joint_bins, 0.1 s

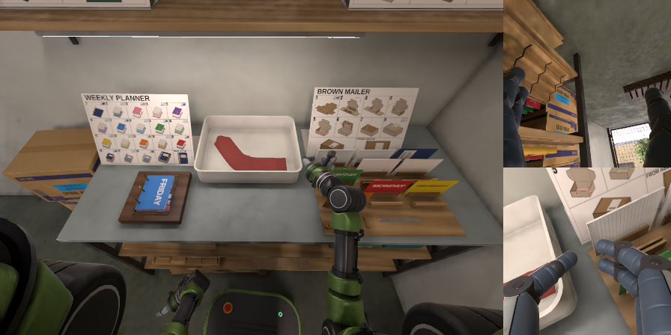R joints 0 -6 127 36 -56 84, 603 -189 938, 86 -16 -48, -26 -96 -14, 21, tips 0 -19 145, 12 18 147, -12 18 146. L joints 2 -22 69 -42 -88 -1, 159 365 461, 9 49 -87, -89 44 16, 126, tips 0 75 145, 12 -74 147, -12 -74 147. Torso joints 524. Base. Head 6 53. Camera 105 8 1522, 60 6 -80, 10 -100 0

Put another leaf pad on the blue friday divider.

135 137 125 121 118 149 41 128 128 128 128 128 128 128 128 128 128 128 128 128 128 128 255 128 128 128 128 128 128 128 128 128 128 128 128 128 128 128
